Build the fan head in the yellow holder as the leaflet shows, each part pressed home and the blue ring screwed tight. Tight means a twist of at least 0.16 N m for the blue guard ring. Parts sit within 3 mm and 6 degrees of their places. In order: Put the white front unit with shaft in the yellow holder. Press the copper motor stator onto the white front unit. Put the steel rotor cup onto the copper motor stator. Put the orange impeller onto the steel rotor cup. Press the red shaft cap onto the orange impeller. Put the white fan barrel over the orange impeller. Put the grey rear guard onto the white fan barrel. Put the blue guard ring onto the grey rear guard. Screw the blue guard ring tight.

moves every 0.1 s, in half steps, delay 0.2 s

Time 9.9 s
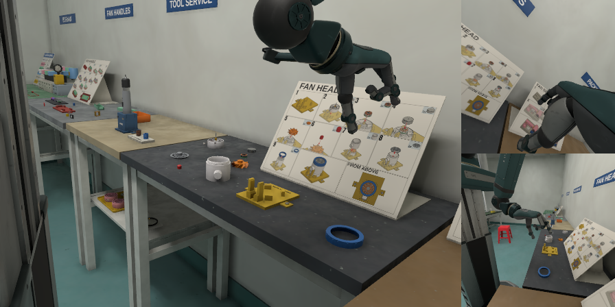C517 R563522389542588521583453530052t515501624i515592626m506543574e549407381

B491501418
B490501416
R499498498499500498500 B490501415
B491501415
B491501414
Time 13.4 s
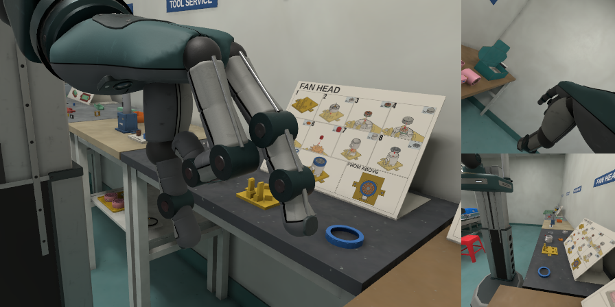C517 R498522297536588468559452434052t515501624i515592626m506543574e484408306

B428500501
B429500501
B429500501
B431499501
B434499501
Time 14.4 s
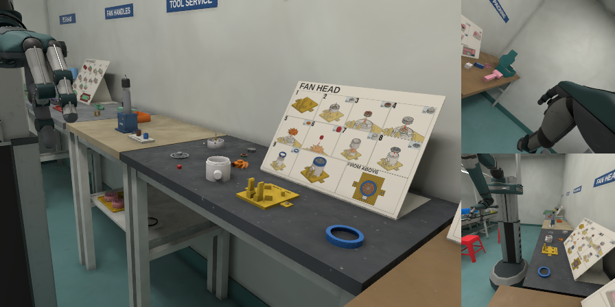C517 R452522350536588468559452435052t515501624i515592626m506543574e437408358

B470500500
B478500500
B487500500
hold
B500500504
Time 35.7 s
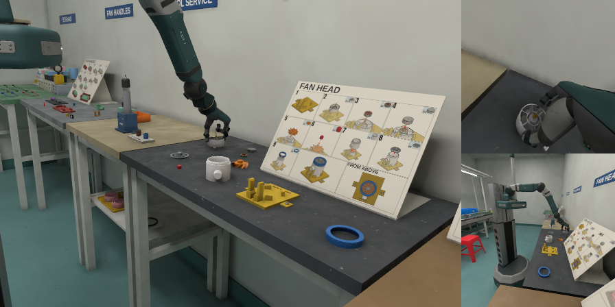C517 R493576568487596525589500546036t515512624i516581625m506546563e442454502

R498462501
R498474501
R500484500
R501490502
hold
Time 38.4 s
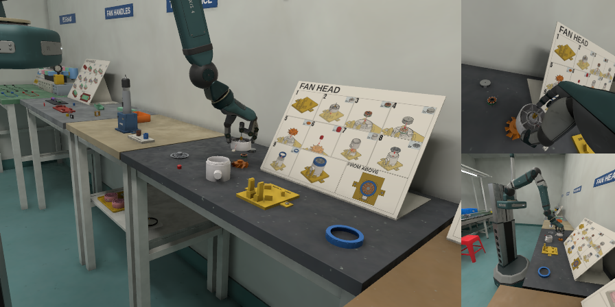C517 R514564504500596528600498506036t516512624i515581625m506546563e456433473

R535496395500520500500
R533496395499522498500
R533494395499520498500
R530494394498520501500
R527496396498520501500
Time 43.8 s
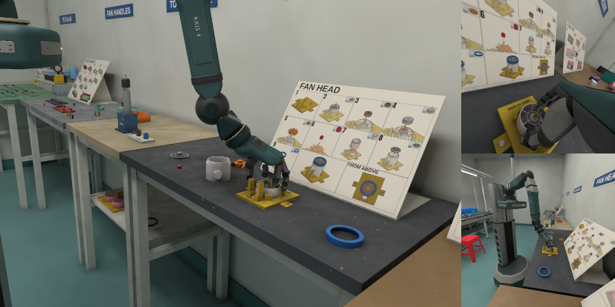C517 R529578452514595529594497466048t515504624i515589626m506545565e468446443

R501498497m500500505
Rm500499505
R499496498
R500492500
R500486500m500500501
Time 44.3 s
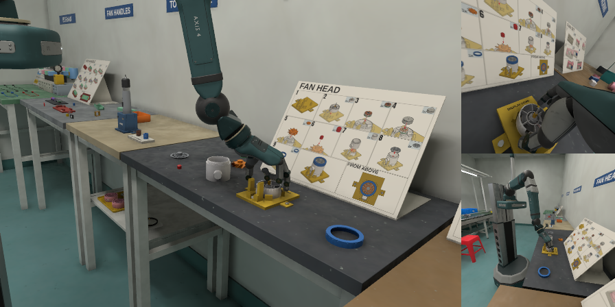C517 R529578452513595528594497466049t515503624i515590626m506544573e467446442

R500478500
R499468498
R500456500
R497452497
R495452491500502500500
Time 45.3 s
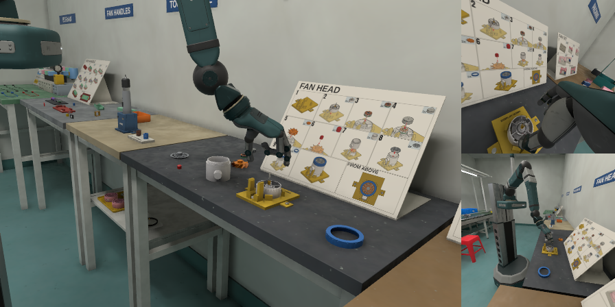C517 R528560449514595528593497464049t515503624i515590626m506544574e462430441

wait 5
Ri500501500
Rt500497501i500504500
Rt500491500i500510499
Rt500487499i500513498
Rt500488498i500511498
hold
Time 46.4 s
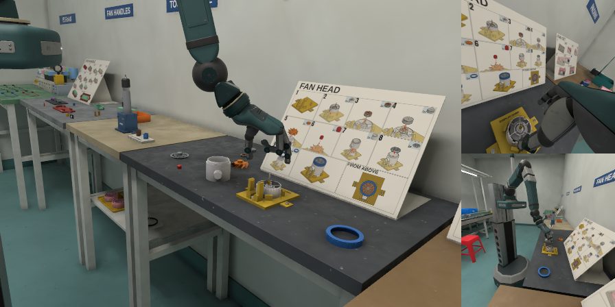C517 R527560449514595528593497464058t515498625i515597625m506544574e462429441

hold
hold
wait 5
R493498509502500499500t500515502i500484502
R484498521504500499500t500517500i500482498
R471496537505498496500t500515497i500484495
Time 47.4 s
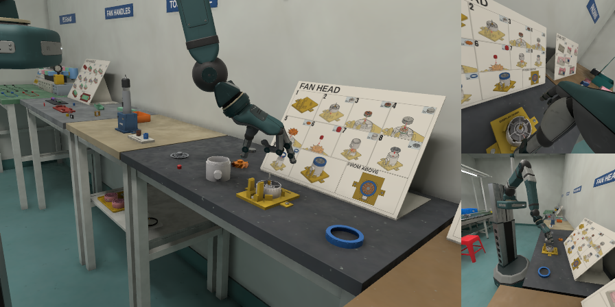C517 R527560449514595528593497464071t515488623i515605624m506544574e461429441

R459494550507496495500t500511491i501487483
R447494563511496494500t501512484i501489485
R438496573513496495500t501510486i501490490
R435498578515496494500t501511491i500497497
R439502581517496494500t500503496i501495499
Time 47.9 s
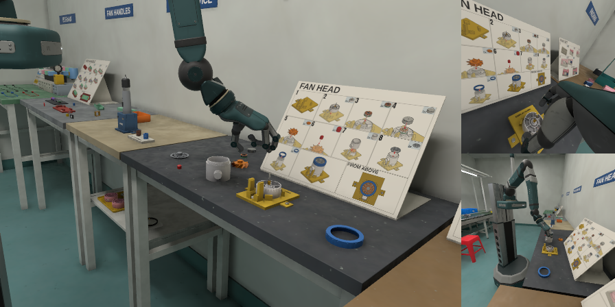C517 R519558460517593534594496465035t516511616i516579611m506544574e460427447

R452510587518494495500t500504499
R469520593518492495500t499500499i500498499
R491528595518492495500t500503499i500497499m500500498
R508534595516494498500t500499500i500499500m500500499
R518538592515494499500t500501500i500497500
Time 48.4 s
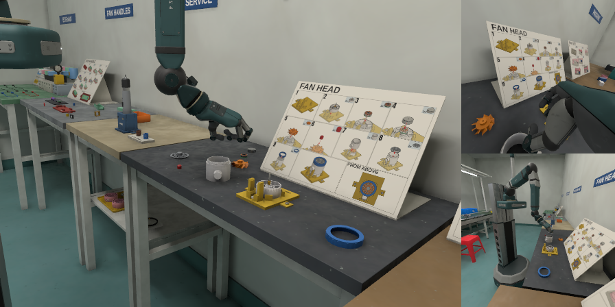C517 R506560482520586548595496469023t516520607i517572607m506544574e459430460

R521538590514494497500t500502500i500501501m500500501
R524538591514494497500t500501500i500499500
R526538591513494499500t501501500i500502500
R525538589511494500500i500501500
R522538586511494500500
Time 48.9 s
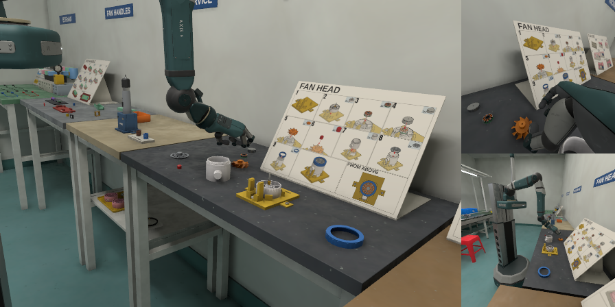C517 R511570509518577561597498475020t516522606i517570607m506544574e460447476

R515532573510496498500
R511524558508496499500
R509516540
R505510524504498500500
R503504514
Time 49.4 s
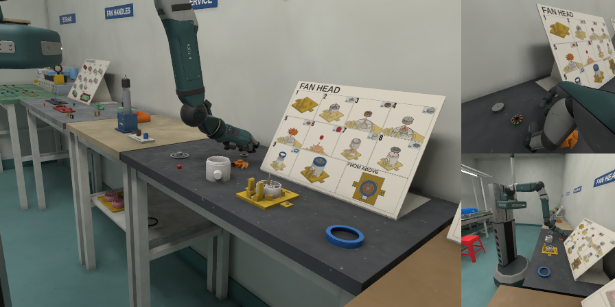C517 R516579529515572568598500479020t517522606i517571607m506544574e458460484

R502502506
R501502502
hold
hold
hold
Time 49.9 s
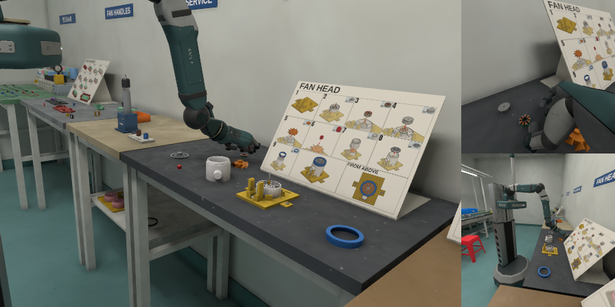C517 R516580532514571569598500480020t517522606i517571607m506544574e457461485

hold
R504512511500498500500
R507524525500496500500
R507530529500496500500
R506528528500496500500
R506522521
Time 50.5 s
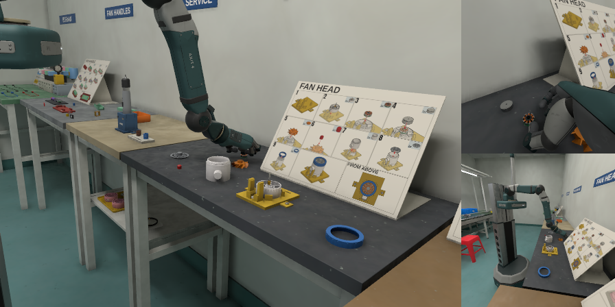C517 R517584536513571570598500482020t517522606i517571607m506544574e457466486

R506514517500498500500
R504510509
R502506506
Rt499500500
hold
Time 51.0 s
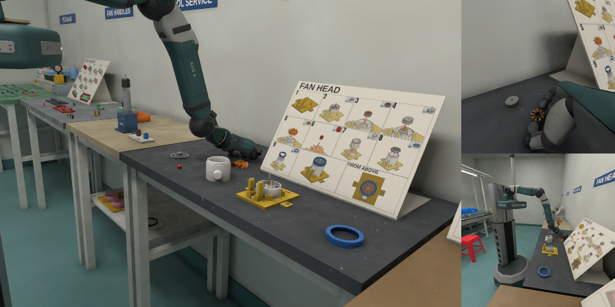C517 R519587540512571570599500483020t517522606i517571607m506544574e456471487

R500506500500500500500
Ri499501502
Rt498500501
hold
R498506501t499505500i500496501
Rt500505500i501495500
Rt500505500
Rt500503500i501495500
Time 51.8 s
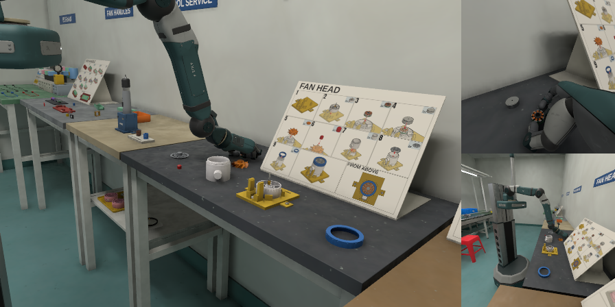C517 R519587540512570570599499483018t517524607i517569608m506544574e456472487

Ri500495500
Rt499502500i500495500
Rt499499500i500499500
Rt499502499i500497499m500500498
Rt500505498i501495497m500500497
Rt500506498m500500497
Rt500507498i501493498m500500497
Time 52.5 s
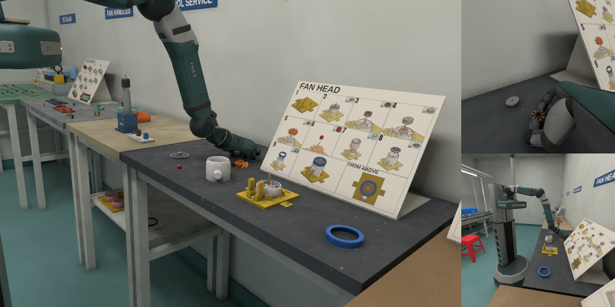C517 R519587540512570570599500484012t518527606i518564607m506544573e456472487

Rm500500497
Rm500500497
Ri501492497m500500497
hold
Rm500500497
R497502499
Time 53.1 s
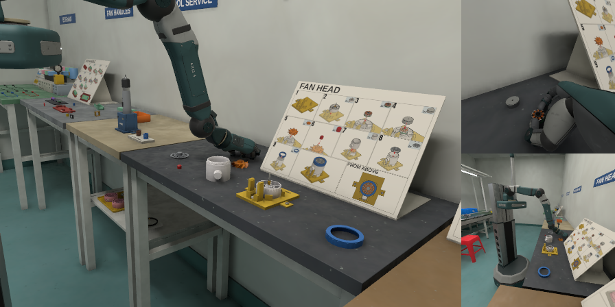C517 R519587540512570570599499484010t518528607i518564608m506544567e456472487

R497496499m500500497
R499488498
R500478500t499505497i501493497m500501498
R500464500t499503498i501495498
R500456500t500502498i501496498m500501500
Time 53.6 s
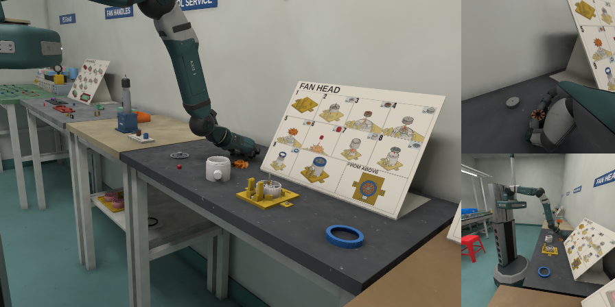C517 R519585540512571570599500483011t518528607i518564608m506544563e456469487

R500458500m500500501
R500466500m500500502
R501476502t499502499
R499486503
R499492503
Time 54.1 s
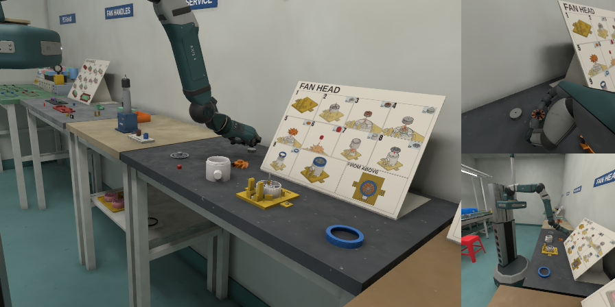C517 R519576540512571570599500483011t518528606i518564608m506545565e456460487

R500496500
hold
hold
hold
R501498487500502500500
R502496471500504500500
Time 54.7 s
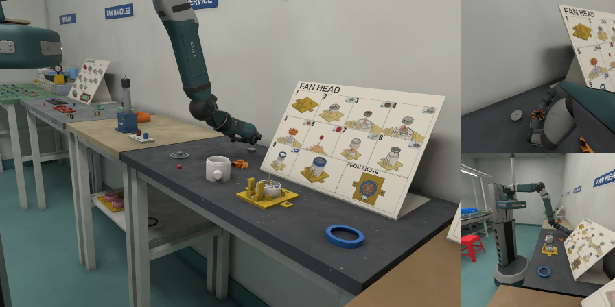C517 R519574540512571570599500483011t518528607i518564608m506545565e455458487

R505496451500508500500
R506494431500510500500
R506492414500514500500
R504492402500516500500
R501492397500518500500i501495498
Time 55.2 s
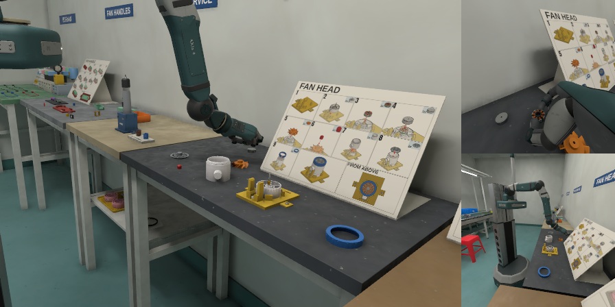C517 R520573528516571569597500477011t518528607i518564608m506545565e458456483

R500492393500518500500t500503498i501494498m500500499
R500492393500518500500t500504498
R503490394500518500500i501493497m500500498
R507492395500520500500t500505497i501492496
R514490396500520500500t500506497
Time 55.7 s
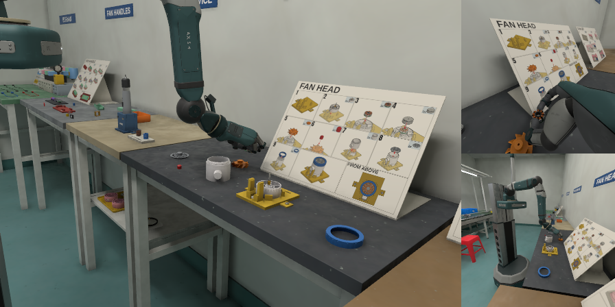C517 R520571497529571565592500460011t518529607i518564608m506545564e464449468

R521490398500520500500
R527490396498520501500
R529490397498520501500t500505498i501492497
R531490401500520500500t500503498i501495498
R525492414500518500500t500502498
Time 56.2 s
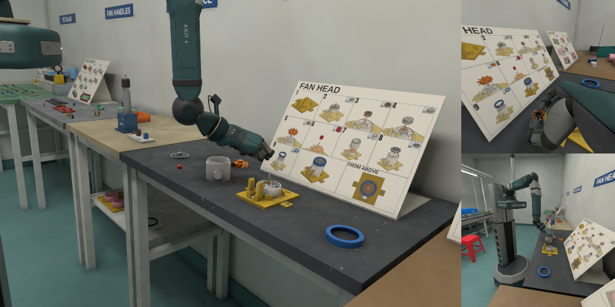C517 R525568473539571559583500445011t518529607i518564608m506545563e466447455

R518496429500514500500m500500501
R511500451500510500500
R506504470m500500502
R503506484499502498500
R502506493
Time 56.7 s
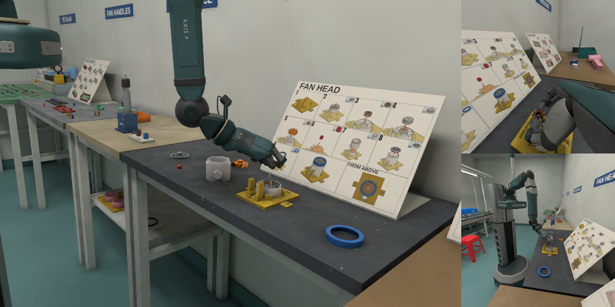C517 R530567454547571553575500434011t518528606i518564608m506545564e467446443

R501504497500500500500
hold
hold
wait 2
R500510500
R500522500
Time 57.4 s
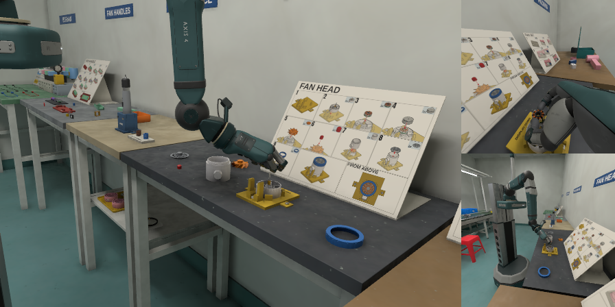C517 R530568453547571553575499434011t518528606i518564608m506545565e468447442

R500528500
R500526500
R500522500
R500518500
R499514498
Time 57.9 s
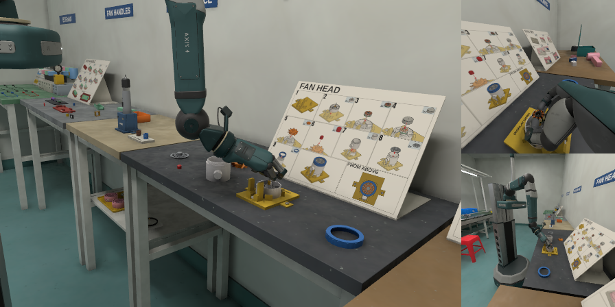C517 R531574454547571553575499434011t518528606i518564608m506545565e469452442

R499510498
R500508500
R500508500
R500508500
R500506500
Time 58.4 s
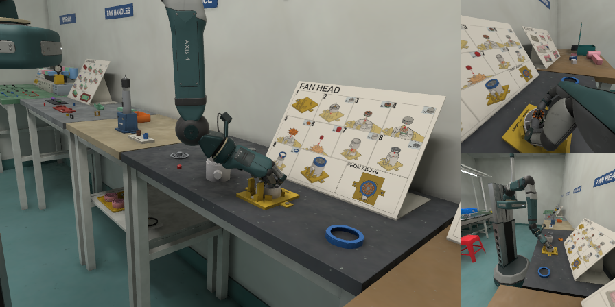C517 R531577454547571553575499434011t518529606i518564608m506545565e469455442

hold
hold
Rt499501499i500496498
Rt500501500i500499500
Rt500499500i500501500
Rt500497500i500503500
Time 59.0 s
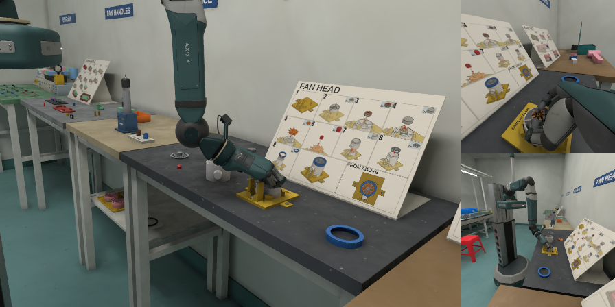C517 R531578454547571553575499434011t518528607i518564608m506545565e469456443

Rt500495500i500504499
Ri500503500
Rt500499500i500502500m500499503
Rt499501500m500499505
Rm500500506
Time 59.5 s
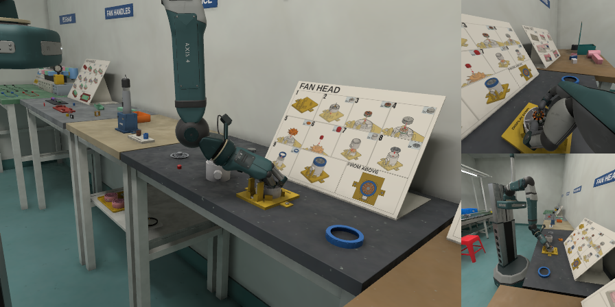C517 R531578454547571553575499434018t518524607i517568608m506545565e469456443

Rm500500506
R499498498
R499494498m500500503
R500490500
R500490500m500500501
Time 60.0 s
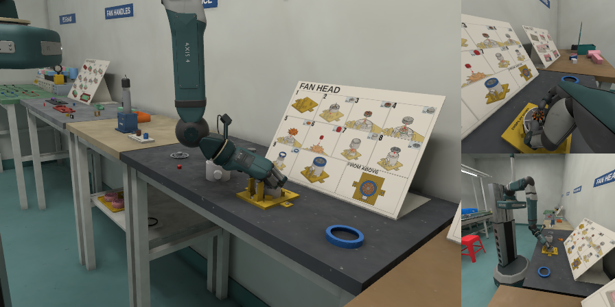C517 R530578453547571553575499434016t517525607i517569608m506544573e469456442

R500492500
hold
hold
hold
R500498500496498506500t500505500i500495500
R500498500489492511500
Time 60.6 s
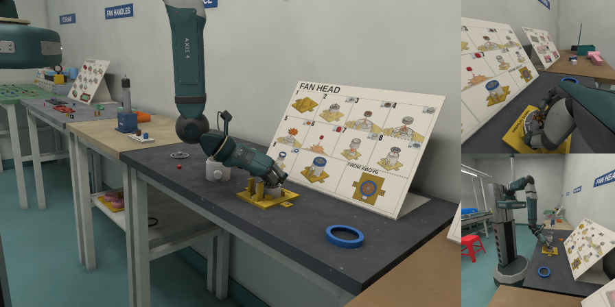C517 R531576453547571553575499434016t517525607i517569608m506544574e469454442

R500498500485490512500i500495500
R500500500485488512500i501495500
R502498499485488510500t501501500i501495500
R502498499485488510500t500498500i500499500
R500500500485486510500t500501499i500497499m500500499
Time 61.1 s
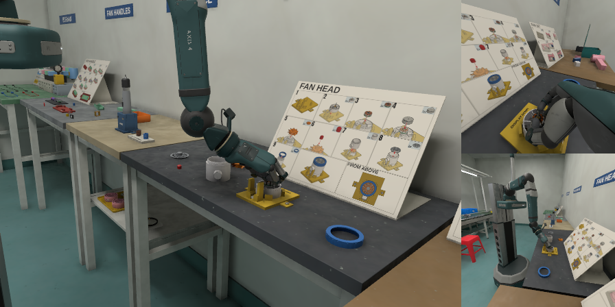C517 R530576453536580548580500440008t517530607i518562608m506544574e468450442

R500498500483486511500t500503500i500499500m500499500
R502498499483484511500t500505500i500498500m500500501
R502500499485486510500t500501500i500499500m500500501
R500502500491490505500t501503498i501496498m500500499
R500504500t500502500i500499500m500501500
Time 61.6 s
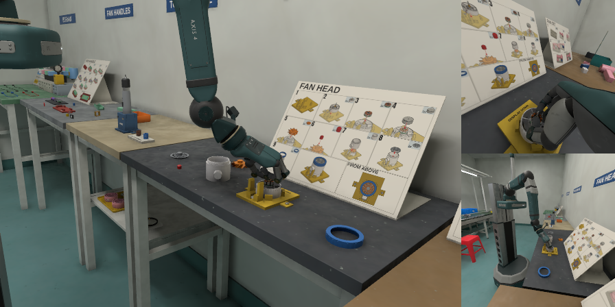C517 R530576453524588540587500450004t517532607i518560608m506543574e468446442

R500508500t500502499i500497499m500500499
R500512500t500500501i500502501m500500501
R500516500
R498520501t499500501i499503501
R498524501i499503502
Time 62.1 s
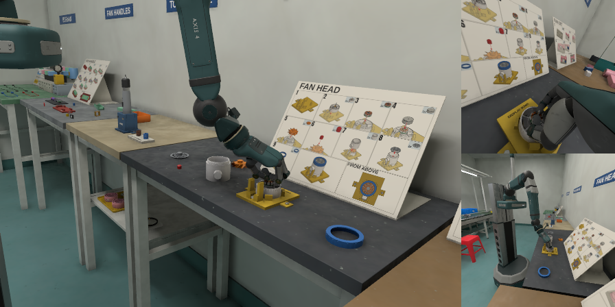C517 R530577453520590537589499454000t518535605i519557607m506543574e468447442

R501528502t499500502
R500530500i499503503
R500532500t499500502i499501502m500500499
R500532500t499503500i500498500m500500497
Rt499507499i500495499
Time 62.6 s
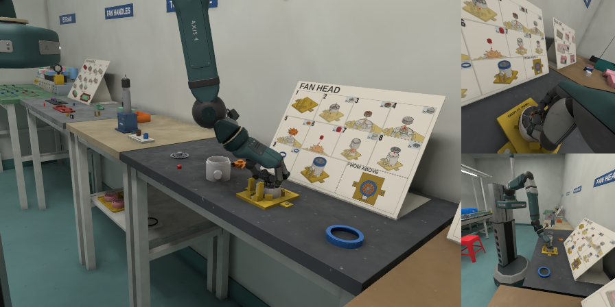C517 R530578453521590537589499454000t519535604i519558606m506543575e468448442

R500524500t499507499i501495499m500500497
R498516501t498505500i500497500m500500497
R498506501t498502501i500500502m500500497
R500496500t498501501m500500497
R503482501t498498502i499504503m500500497
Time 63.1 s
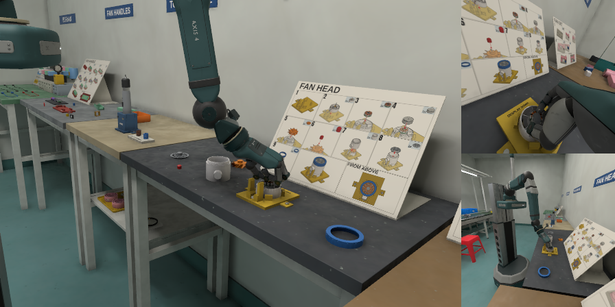C517 R530578452520591537589499454000t520537604i519556604m506543571e468448442

R500468500t499499502i499502502m500500499
R495456498500502500500t499498502i499502502m500500503
R492452490i500501501
R492460486500502500500i500501500m500500503
R492472484500504500500t500499500m500500502
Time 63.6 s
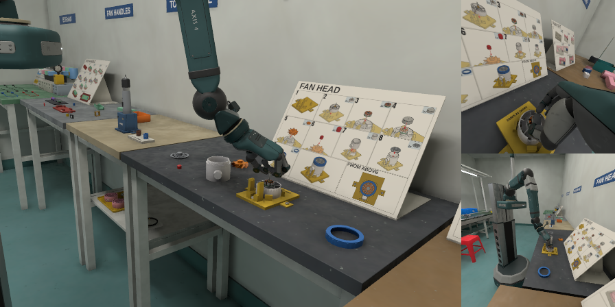C517 R529570452520590537588500453000t518536606i518558608m507543569e466439442

R493484488m500500502
R498490494m500500502
R499498498m500500502
Rm500500502
hold
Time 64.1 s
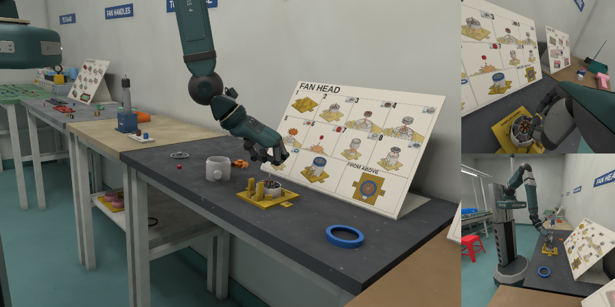C517 R528565449521590537587499451001t517535606i518559608m507543572e464434440

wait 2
Rt500489501i499511500
hold
Ri499509500
Rt499497499
hold
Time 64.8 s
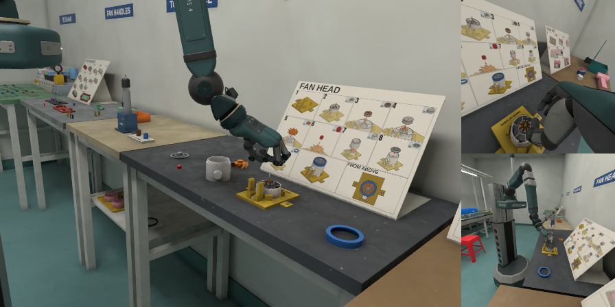C517 R528565449521591537587500451015t517526607i517569608m507543574e464435440

hold
R501512502
R504532509500498500500
R508548514
R508552514500498500500
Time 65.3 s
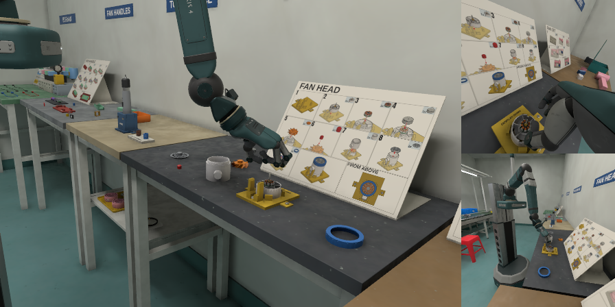C517 R528567449521591537588500452017t516524606i517570608m507543574e464435440

R506546511500498500500
R505534509
R502522506
R501512504
hold
